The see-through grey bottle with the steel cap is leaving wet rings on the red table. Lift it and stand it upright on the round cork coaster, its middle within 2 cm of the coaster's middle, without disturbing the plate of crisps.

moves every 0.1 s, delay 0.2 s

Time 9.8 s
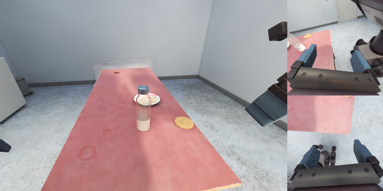C526 R560533297483592535593504537094e646520259 L440547275597525505496534406094e369596216

hold
R501503502500499502500
R502507505500498505500
R504512511501497508500
R505517516501496511500
R505523524501494514500
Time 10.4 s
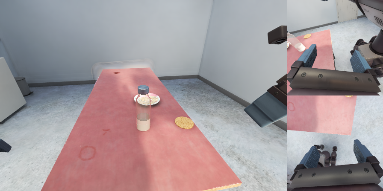C526 R560535298478591535592508538094e647523259 L440547275597525505496534406094e369596217

R504529533501494515500
R498530541502494514500
R490526545502495512500
R483518544502497509500
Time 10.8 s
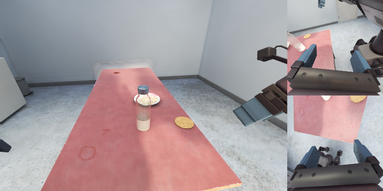C526 R562546310458584533585525546094e649542255 L440547275597525505496534406094e369596216

R478509540502498505500
R476504535502499503500e492452523
R480500526502500501500e491451518
R487498517501501500500e492468513
